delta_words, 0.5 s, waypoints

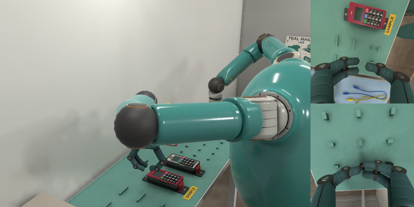R 257 741 1393, -1 100 -1, -85 0 52, 3, tips 0 -11 130, 12 10 131, -12 7 130. L -38 614 911, 1 100 0, 92 -1 -38, 12, tips 0 15 130, 12 -14 130, -12 -14 130. Base. Camera 1555, -1 39 92, 100 2 0

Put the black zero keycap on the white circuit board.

R left 11 up 34 near 26 cw 1 close 3t500503499i500496499m500499500 L right 0 close 1t500501500i500499500m500501500
